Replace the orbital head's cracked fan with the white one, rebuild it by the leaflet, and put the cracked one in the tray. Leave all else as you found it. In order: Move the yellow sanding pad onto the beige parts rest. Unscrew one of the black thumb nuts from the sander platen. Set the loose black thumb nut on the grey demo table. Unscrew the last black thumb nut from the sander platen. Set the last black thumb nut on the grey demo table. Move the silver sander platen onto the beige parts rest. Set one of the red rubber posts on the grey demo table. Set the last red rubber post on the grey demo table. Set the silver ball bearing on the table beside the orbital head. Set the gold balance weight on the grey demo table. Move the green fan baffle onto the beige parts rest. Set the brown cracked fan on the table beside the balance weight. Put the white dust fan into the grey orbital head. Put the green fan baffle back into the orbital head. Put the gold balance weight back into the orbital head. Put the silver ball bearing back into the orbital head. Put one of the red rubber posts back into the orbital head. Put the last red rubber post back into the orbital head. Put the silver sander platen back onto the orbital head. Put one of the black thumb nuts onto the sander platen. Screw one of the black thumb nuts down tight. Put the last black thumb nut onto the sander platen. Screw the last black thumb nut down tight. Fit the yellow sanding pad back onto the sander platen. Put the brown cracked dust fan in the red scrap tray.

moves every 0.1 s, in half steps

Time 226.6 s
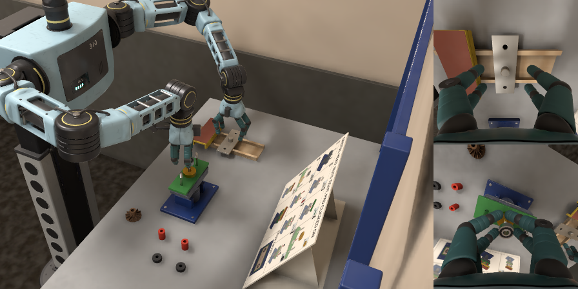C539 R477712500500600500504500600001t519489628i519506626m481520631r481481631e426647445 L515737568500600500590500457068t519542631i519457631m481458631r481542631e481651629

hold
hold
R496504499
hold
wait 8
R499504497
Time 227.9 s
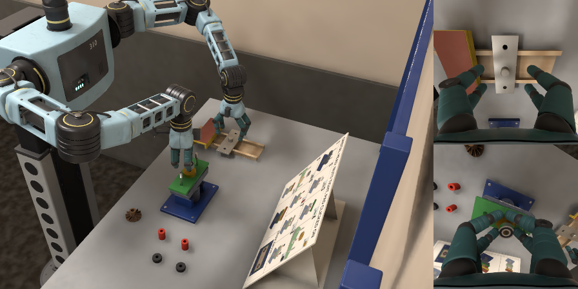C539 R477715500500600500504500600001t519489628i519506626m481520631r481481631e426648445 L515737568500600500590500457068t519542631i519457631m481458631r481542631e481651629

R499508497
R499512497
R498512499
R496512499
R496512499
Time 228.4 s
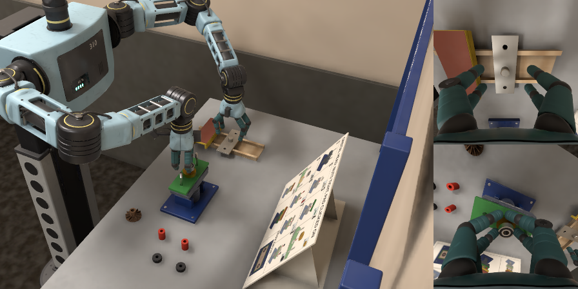C539 R477716500500600500504500600001t519489628i519506626m481520631r481481631e426649445 L515737568500600500590500457068t519542631i519457631m481458631r481542631e481651629

R498514499
R498514499
R498514499
R498512499
hold
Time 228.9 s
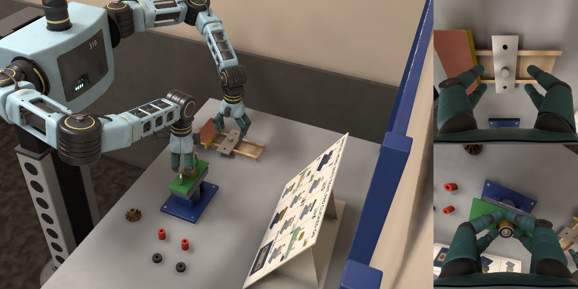C539 R477719500500600500504500600001t519489628i519506626m481520631r481481631e426650445 L515737568500600500590500457068t519542631i519457631m481458631r481542631e481651629

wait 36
R498502499
hold
hold
hold
hold
Rt500498501i500502501m500487496r500513496
Rt500492502i500510503m500496498r500504498
Rt500487503i500518504m500504500r500496500
Rt500487502i500519504m500507500r500493500
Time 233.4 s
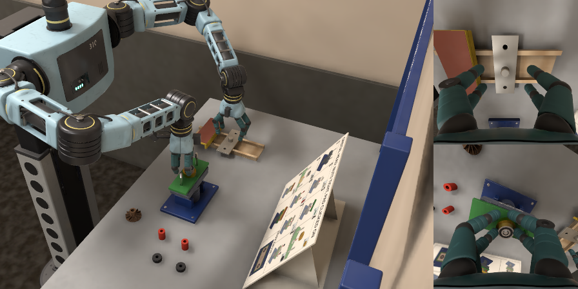C539 R477719500500600500504500600015t519482630i519513629m481521630r481479630e426650445 L515737568500600500590500457068t519542631i519457631m481458631r481542631e481651629

Rm500507501r500493501
hold
Rm500502500r500498500
R496500499i500501500
R496488499
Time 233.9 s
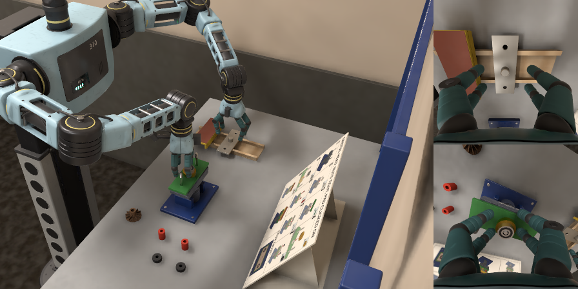C539 R477719500500600500504500600036t519474631i519526631m481527631r481473631e426650445 L515737568500600500590500457068t519542631i519457631m481458631r481542631e481651629

R496468499
R496442494500496500500
R492424487500490500500
R484428472500466500500
R478446459500434500500
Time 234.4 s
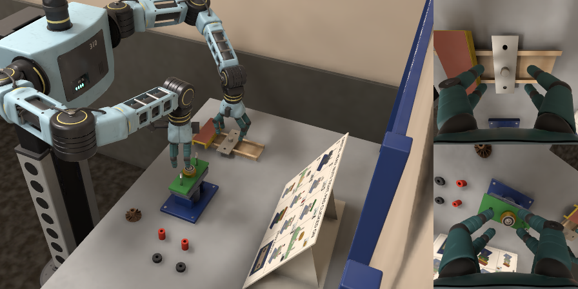C539 R476707498501600500494500600036t519474631i519526631m481527631r481473631e424645443 L515737568500600500590500457068t519542631i519457631m481458631r481542631e481651629

R472470444499406502500
R468488437499390502500
R466498430499384502500
R465502429500382500500
R466508432500380500500
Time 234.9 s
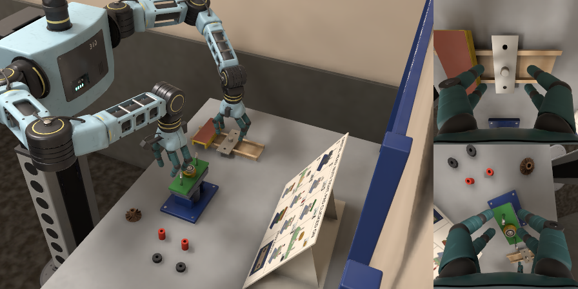C539 R470704485500600500426500568036t519474631i519526631m481527631r481473631e415644434 L515737568500600500590500457068t519542631i519457631m481458631r481542631e481651629

R466514436500382500500
R468534439498388499500
R468556439498400499500e454518472
R470586444498416499500e461528479
R474610451499432502500e473536487
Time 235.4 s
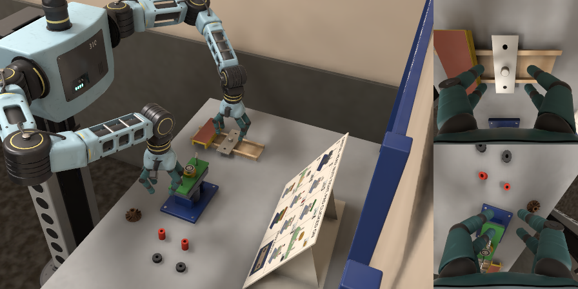C539 R465714473500600500400500503037t519474631i519526631m481527631r481473631e405648427 L515737568500600500590500457068t519542631i519457631m481458631r481542631e481651629

R479622461500444500500e485542495
R483624469500454500500
R487606477498464499500
R489578484499474497500
R492548491499482497500
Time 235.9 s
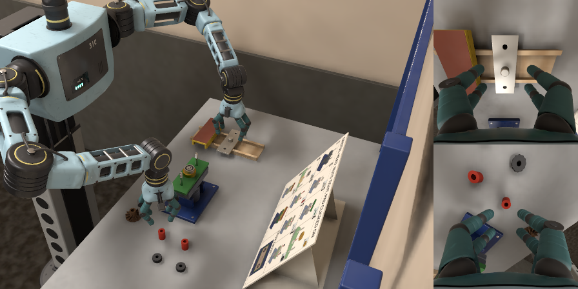C539 R462735467499600500403499475037t519474631i519527631m481527631r481473631e402656426 L515737567500600500590500457068t519542631i519457631m481458631r481542631e481651629

hold
R496510499
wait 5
R499502502
hold
hold
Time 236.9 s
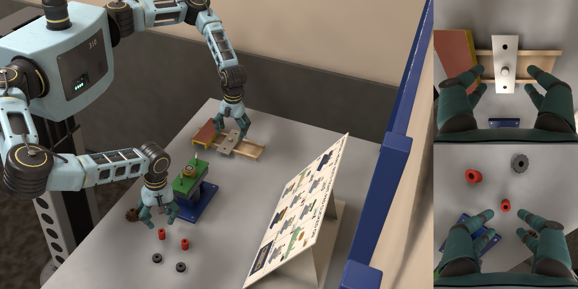C539 R462737467500600500404500472037t519474631i519527631m481527631r481473631e402657426 L515737568500600500590500457068t519542631i519457631m481458631r481542631e481651629

hold
R498504499i500499500
R498514499t500501500i500497500m500498500r500503500
R497528501t500505499i500491498m500492498r500508498
R497540501t500501500i500498500m500498500r500502500
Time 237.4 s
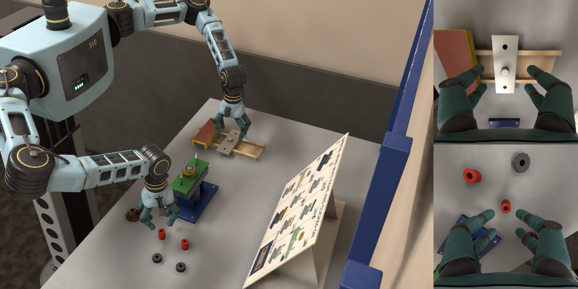C539 R462740467500600500404500472030t519476630i519522630m481524630r481477630e402658427 L515737568500600500590500457068t519542631i519457631m481458631r481542631e481651629

R497546501t500505499i500492498m500492498r500507498
R498544499t500501500i500498500m500499500r500501500
R497538501t500505499i500492498m500492498r500508498
R498524499t500498501i500504501m500503501r500497501
Rt500498501
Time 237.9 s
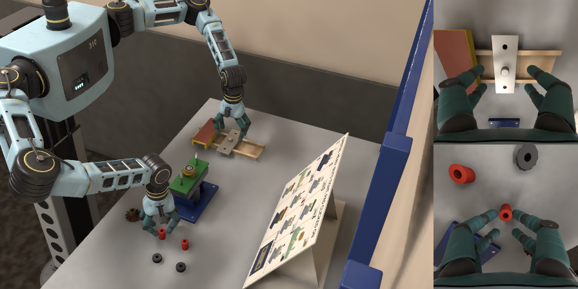C539 R462747467500600500404500472024t519478630i519518630m481519629r481481629e404661428 L515737568500600500590500457068t519542631i519457631m481458631r481542631e481651629

Rm500505502r500495502
hold
R497502501
hold
Rt500512500i500489500m500488500r500512500
hold
Rt500509500i500492500m500491500r500509500
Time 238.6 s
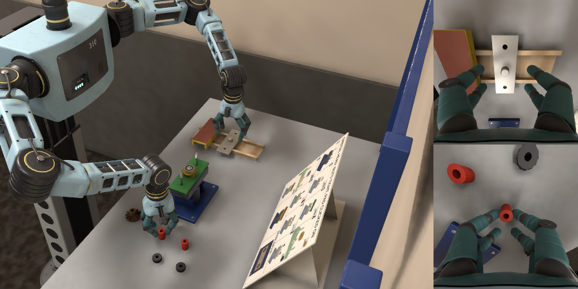C539 R462747467500600500404500472015t519485632i519516631m481515631r481485631e404661428 L515737568500600500590500457068t519542631i519457631m481458631r481542631e481651629

Rt500503498i500495498m500494498r500506498
Rt500505497i500490496m500493496r500508496
Rt500507496i500486494m500490495r500510495
R498490499i500487495
R498468499t500508497i500487495m500494498r500506498
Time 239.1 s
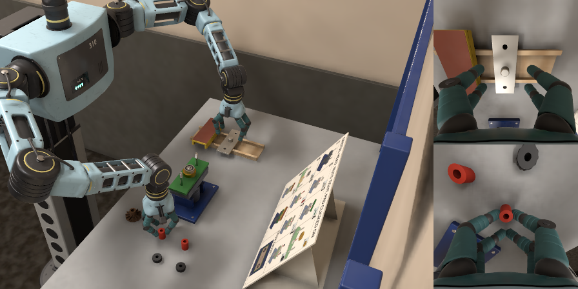C539 R462746467500600500404500472014t519485630i519515631m481507628r481494628e404661428 L515737567500600500590500457068t519542631i519457631m481458631r481542631e481651629

R499438502
R499412504500496500500
R504392508502482501500
R506376515502460501500e504440495
R510368520499440502500e511436499
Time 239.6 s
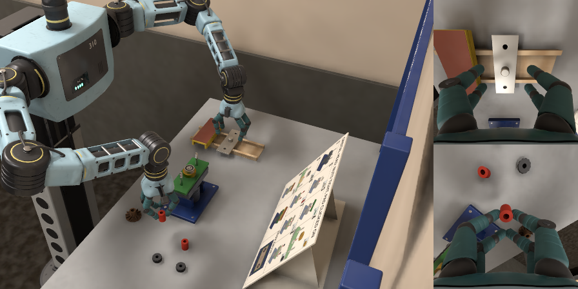C539 R463727468501600500408501460014t519486630i519515631m481507628r481494628e402654426 L515737567500600500590500457068t519542631i519457631m481458631r481542631e481651629

R511362525499428502500
R515368530499420502500
R517380537499410502500
R520406540499398502500
R520436540502390501500
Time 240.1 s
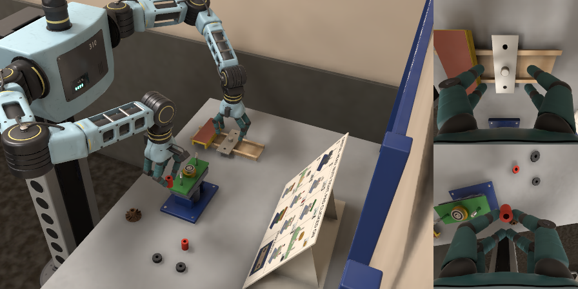C539 R467702475500600500447500415014t519486630i519515631m481507628r481494628e405643428 L515737568500600500590500457068t519542631i519457631m481458631r481542631e481651629

R520462540502384501500
R519482538502382501500
R519494538500382500500
R518504535500382500500e534502524
R515516532501392498500e530500523
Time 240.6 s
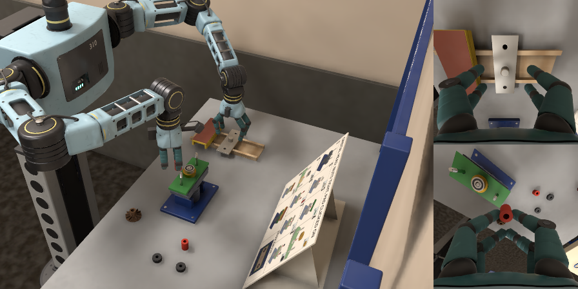C539 R471699483499600500526500404014t519486630i519515631m481507628r481494628e412643432 L515737568500600500590500457068t519542631i519457631m481458631r481542631e481651629

R513528530501412498500e525506519
R509540524501440498500
R505546516
R501540509
R499526502500496500500
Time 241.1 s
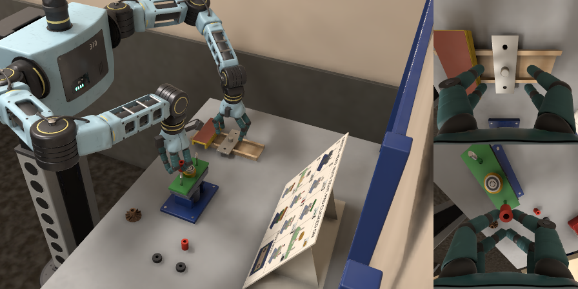C539 R473707487500600500557500418014t519486630i519515631m481507628r481494628e416645435 L515737568500600500590500457068t519542631i519457631m481458631r481542631e481651629

R497514501
hold
hold
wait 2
R494502498501500498500
R492504497
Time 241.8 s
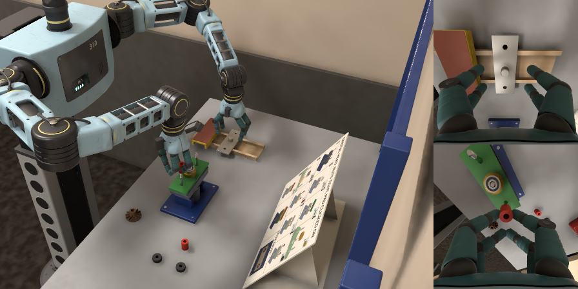C539 R473708487500600500557500418014t519486630i519515631m481507628r481494628e417646435 L515737568500600500590500457068t519542631i519457631m481458631r481542631e481651629

R492506497
R494506498
R496508499
R496510499
R498514499
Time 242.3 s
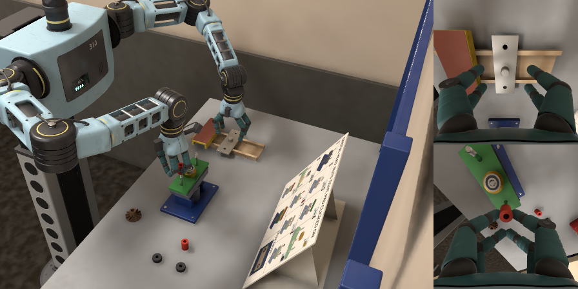C539 R472709486500600500557500418014t519486630i519515631m481507628r481494628e416646435 L515737568500600500590500457068t519542631i519457631m481458631r481542631e481651629

R498516499
R498516499
R496516501t500507498i500486494r500504498
R496516501
R496516499
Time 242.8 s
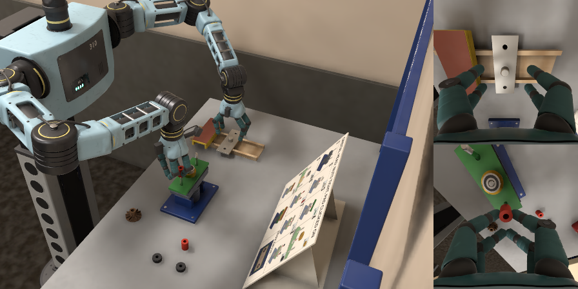C539 R472712486500600500557500418014t519485630i519515630m481507628r481494628e416648435 L515737568500600500590500457068t519542631i519457631m481458631r481542631e481651629

R496514499
R498514499
R498514499
R498516499
R497516501
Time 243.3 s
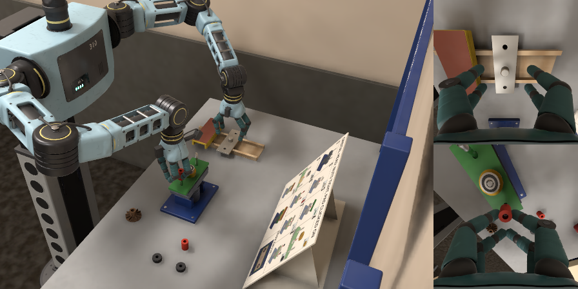C539 R472714486500600500557500418013t519485631i519515630m481507628r481494628e416649435 L515737568500600500590500457068t519542631i519457631m481458631r481542631e481651629

R496516501
R496516501
R496516499
R498516499
R498514499
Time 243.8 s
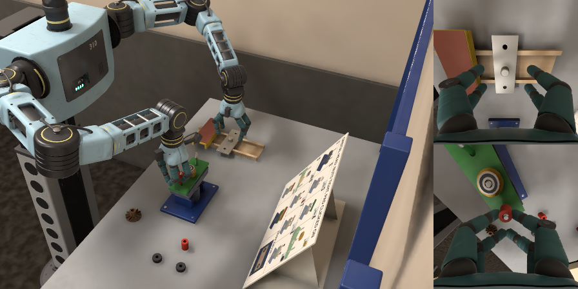C539 R472717486500600500557500418013t519485631i519515630m481507628r481494628e416650435 L515737568500600500590500457068t519542631i519457631m481458631r481542631e481651629

R498514499
R496516499
R496516501
R496516501
hold
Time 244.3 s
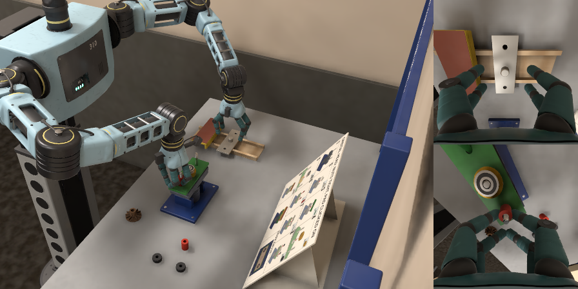C539 R472720486500600500557500418013t519485631i519515630m481507628r481494628e417651435 L515737568500600500590500457068t519542631i519457631m481458631r481542631e481651629

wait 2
R498502499t500506498i500490497m500497499r500503499
Rt500502499i500497499m500499499r500501499
Rt500499500i500501500m500501500r500499500
R498498499t500497500i500503500m500503500r500497500
R498480499t500495500i500505500m500505500r500495500
R498456499t500491500i500509500m500512502r500487502
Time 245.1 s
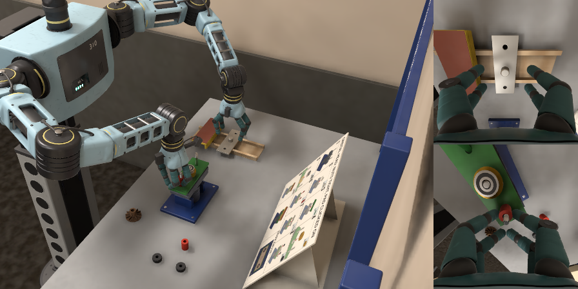C539 R472720486500600500557500418019t519482631i519518630m481509628r481491628e417651435 L515737568500600500590500457068t519542631i519457631m481458631r481542631e481651629

R498428493t500494500i500507500m500512502r500487502
R497412482500506500500i500504500m500511502r500489502
R501424465500538500500r500493501
R506448445500574500500m500504501r500496501
R508480431499602502500i500500501
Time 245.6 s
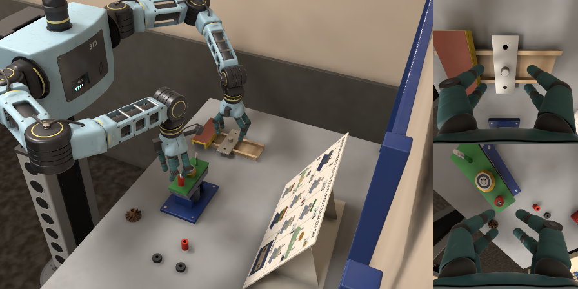C539 R473706482501600500543500410031t519476631i519524630m481522630r481478630e414646433 L515737568500600500590500457068t519542631i519457631m481458631r481542631e481651629

R510506419500612500500
R511540417500610500500e478512484
R508572418500600500500e480520485
R507602429500588500500
R506620439500576500500
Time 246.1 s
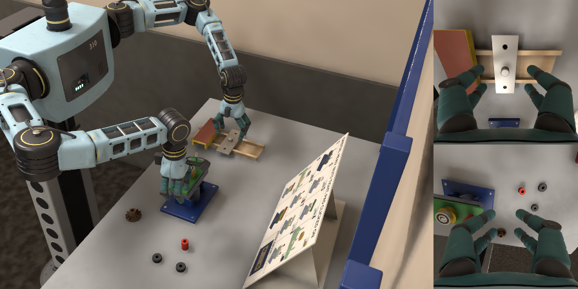C539 R475714466500600501471501404032t519476631i519524631m481523631r481477631e409648429 L515737568500600500590500457068t519542631i519457631m481458631r481542631e481651629

R505624447498564499500
R504618455498556499500
R503594467499542497500
R501568477499530497500
R499538489
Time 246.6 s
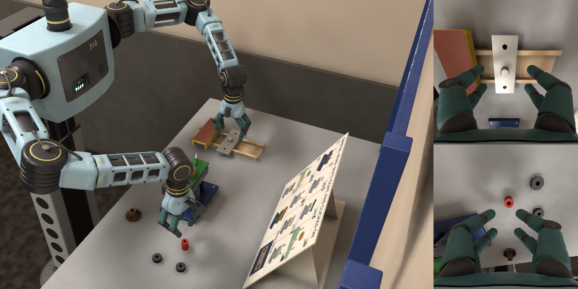C539 R477735457500600500438500422032t519476631i519524631m481523631r481477631e409657430 L515737567500600500590500457068t519542631i519457631m481458631r481542631e481651629

R497518495
hold
hold
hold
R498516499
